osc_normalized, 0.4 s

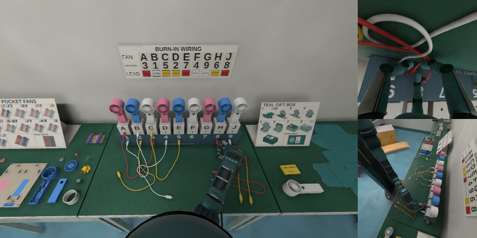R 587 -251 25, 75 18 -64, 1 96 28, 20, tips 0 -19 153, 15 9 152, -17 10 153. Base. Head 0 46. Camera 110 0 757, 70 0 -72, 0 -100 0

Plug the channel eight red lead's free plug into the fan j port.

[0.000, 0.000, 0.000, 0.000, 0.000, 0.000, 0.76, 0.000, 0.019, -0.001, -0.012, -0.007, 0.004, 0.021, -0.012, -0.001, 0.000, 0.000, 0.000, 0.000, 0.000]
